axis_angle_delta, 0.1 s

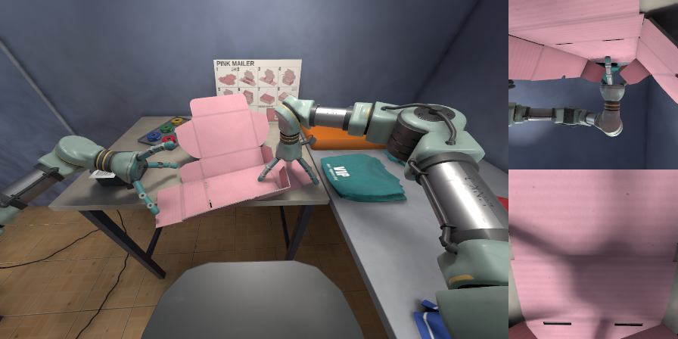R 574 -136 858, 5 -11 -99, -98 18 -7, 142, tips 0 -109 127, 96 55 128, -96 55 128. L 482 238 937, 4 -93 -37, 86 22 -46, 142, tips 0 109 127, 96 -55 129, -96 -55 128. Base. Camera 106 1 1293, 74 -2 -67, -2 -100 0

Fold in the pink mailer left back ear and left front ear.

right position: 0.2 -0.7 -1.2; rotation: -0.97 -0.23 -0.13 4.4; thumb: 0.0 0.0 0.0; index: 0.0 0.0 0.0; middle: 1.2 -0.8 0.8
left position: 0.2 -0.1 -0.1; rotation: 0.43 0.88 -0.20 0.1; index: 0.0 0.0 0.0; middle: 0.0 0.1 0.0
base: 0.0 0.0 0.0
